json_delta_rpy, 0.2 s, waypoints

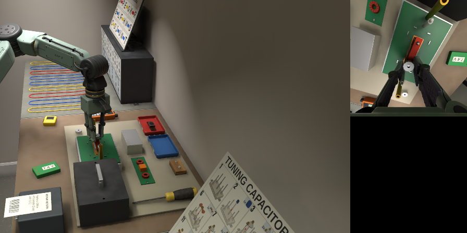R 609 62 94, 0 0 -100, -93 -37 0, 24. Base. Camera 473 -1078 750, 31 84 -45, 95 -31 7

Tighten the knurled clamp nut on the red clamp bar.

{"arm": {"position": {"x": 0.1, "y": 0.0, "z": -0.1}, "grip": 0.13}, "base": {"forward": 0.1, "left": 0.0, "turn_left": 0.0}}
